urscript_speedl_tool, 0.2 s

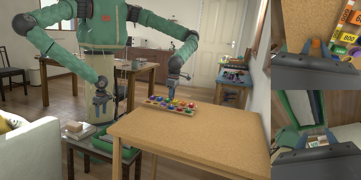R -195 511 1174, 0 100 0, -46 0 -89, 60. L 235 368 1130, 0 100 0, -46 0 -89, 34. Base. Camera 1151, 1 28 96, 100 -5 0

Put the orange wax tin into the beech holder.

speedl(in_tool([0.000, 0.000, 0.000, 0.00, 0.00, 0.00]), a=5) # right
rq_move(117) # right
speedl(in_tool([0.001, -0.003, 0.004, 0.00, 0.00, 0.00]), a=5) # left
rq_move(185) # left
set_base([0.000, 0.000, 0.00])
